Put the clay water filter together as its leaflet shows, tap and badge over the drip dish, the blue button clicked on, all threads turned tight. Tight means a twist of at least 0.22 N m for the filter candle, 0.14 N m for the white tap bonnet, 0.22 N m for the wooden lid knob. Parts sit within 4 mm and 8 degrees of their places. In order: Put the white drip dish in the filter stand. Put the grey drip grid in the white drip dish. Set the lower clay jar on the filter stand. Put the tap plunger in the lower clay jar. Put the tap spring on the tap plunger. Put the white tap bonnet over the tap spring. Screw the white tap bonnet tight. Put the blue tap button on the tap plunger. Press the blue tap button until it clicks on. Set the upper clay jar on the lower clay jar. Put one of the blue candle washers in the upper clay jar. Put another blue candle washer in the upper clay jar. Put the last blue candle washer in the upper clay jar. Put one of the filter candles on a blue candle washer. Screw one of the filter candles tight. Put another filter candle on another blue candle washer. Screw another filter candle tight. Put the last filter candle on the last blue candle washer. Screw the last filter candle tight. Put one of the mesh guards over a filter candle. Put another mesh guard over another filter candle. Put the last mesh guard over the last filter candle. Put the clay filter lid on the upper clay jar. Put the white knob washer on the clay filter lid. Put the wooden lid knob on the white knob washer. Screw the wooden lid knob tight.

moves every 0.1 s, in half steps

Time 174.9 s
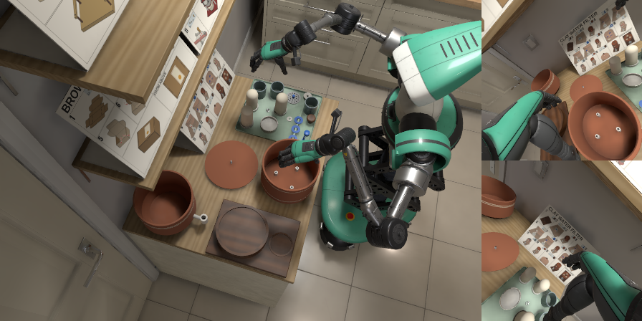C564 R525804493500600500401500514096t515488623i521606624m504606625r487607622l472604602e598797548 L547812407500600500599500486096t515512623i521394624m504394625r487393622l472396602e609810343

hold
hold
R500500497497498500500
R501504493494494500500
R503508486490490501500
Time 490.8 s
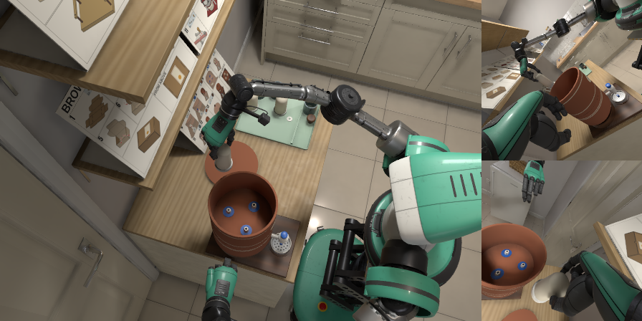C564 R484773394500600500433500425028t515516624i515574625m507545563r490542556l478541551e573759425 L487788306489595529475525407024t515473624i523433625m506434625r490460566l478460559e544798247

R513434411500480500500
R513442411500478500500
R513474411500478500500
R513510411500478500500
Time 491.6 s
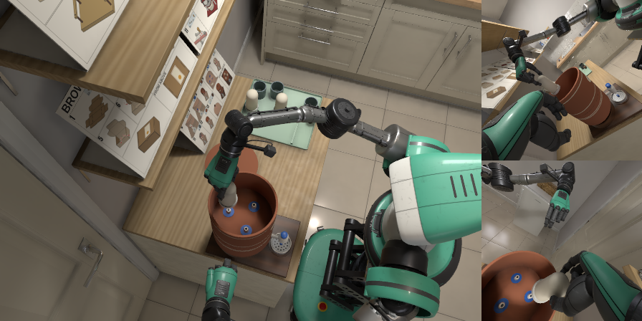C564 R488778366501600501453501412028t515516624i515574625m507545563r490542556l478541551e569760415 L487788306489595529475525407024t515473624i523433625m506434625r490460566l478460559e544798247

R503604500499466501500
R501590499497464500500
R501570499499464499500
R503552500500464500500
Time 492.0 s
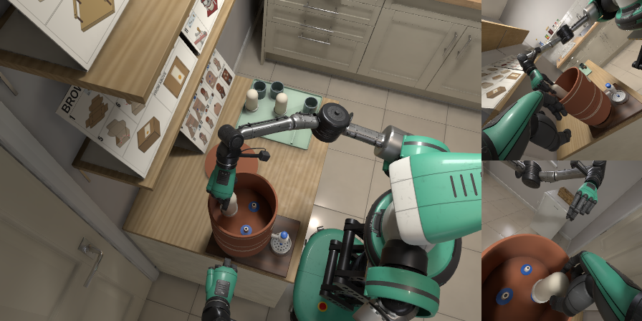C564 R488797366500600500476500403028t515516624i515574625m507545563r490542556l478541551e566772417 L487788306489595529475525407024t515473624i523433625m506434625r490460566l478460559e544798247

R503530500500474500500
hold
hold
hold
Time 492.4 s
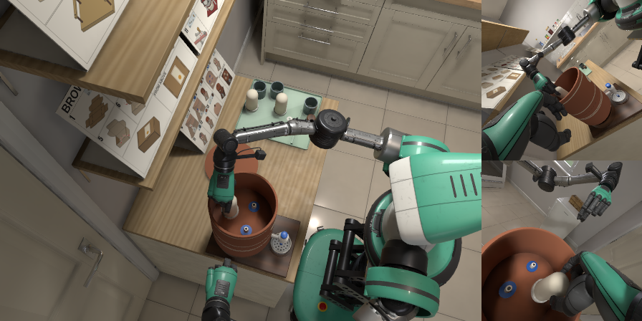C564 R488801366500600500488500401028t515516624i515574625m507545563r490542556l478541551e564774414 L487788306489595529475525407024t515473624i523433625m506434625r490460566l478460559e544798247

hold
hold
R499498501
R496500504
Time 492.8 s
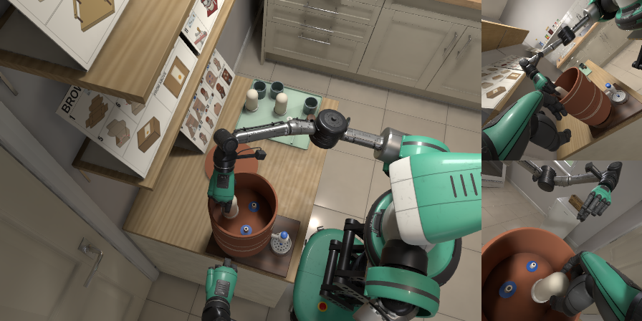C564 R488801366500600500487500401028t515516624i515574625m507545563r490542556l478541551e564774413 L487788306489595529475525407024t515473624i523433625m506434625r490460566l478460559e544798247

R496500504
R497500506
R499502504
R500506503
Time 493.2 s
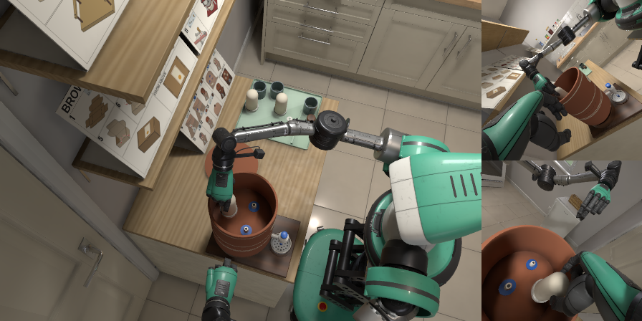C564 R487801367500600500487500401028t515516624i515574625m507545563r490542556l478541551e564774412 L487788306489595529475525407024t515473624i523433625m506434625r490460566l478460559e544798247

R500508500
R500508500
R501508499t503523495r500501500
R501508499
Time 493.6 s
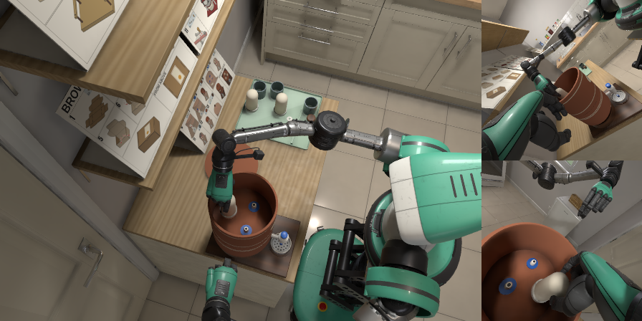C564 R487804367500600500487500401028t516516624i515574625m507545563r490543556l478541551e564775413 L487788306489595529475525407024t515473624i523433625m506434625r490460566l478460559e544798247

R501508499
R500506500
R500498500
hold
